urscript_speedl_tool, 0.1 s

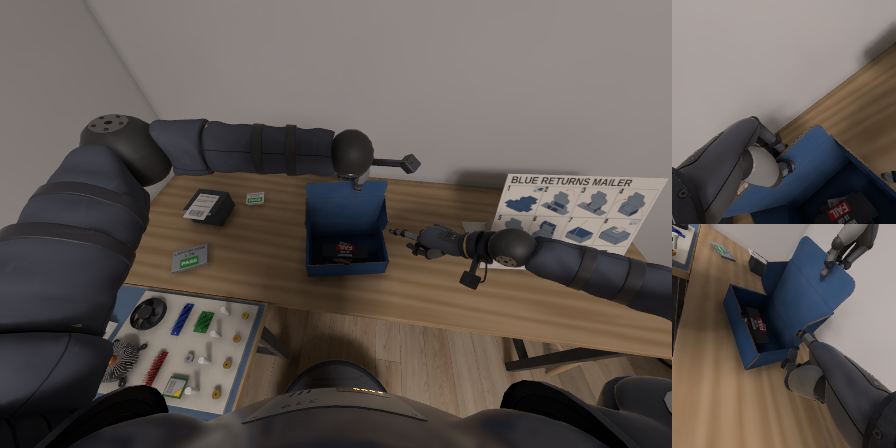R 228 538 305, -10 99 10, -70 -14 70, 0, tips 30 83 86, 27 143 97, 5 40 64, -9 38 58, -20 35 58. L 55 395 430, 1 99 12, -14 12 -98, 0, tips 17 -39 124, 22 -52 126, 4 -50 124, -13 -46 122, -27 -49 109. Base. Head -1 52. Camera 663, 0 79 61, 100 0 0

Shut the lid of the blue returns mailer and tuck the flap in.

speedl(in_tool([-0.137, 0.003, -0.042, 0.32, 0.00, -0.52]), a=5) # right
rq_move(255) # right
set_thumb([0.000, 0.000, 0.000]) # right
set_index([0.000, 0.000, 0.000]) # right
set_middle([0.000, 0.000, 0.000]) # right
set_ring([0.000, 0.000, 0.000]) # right
set_little([-0.003, 0.005, -0.012]) # right
speedl(in_tool([0.004, 0.017, -0.006, 0.69, -0.12, -0.16]), a=5) # left
rq_move(255) # left
set_thumb([-0.001, 0.008, 0.010]) # left
set_index([0.000, 0.000, 0.000]) # left
set_middle([0.000, 0.000, 0.000]) # left
set_ring([0.000, 0.000, 0.000]) # left
set_little([0.000, 0.000, 0.000]) # left
set_base([0.000, 0.000, 0.00])
set_head([0.00, 0.00])
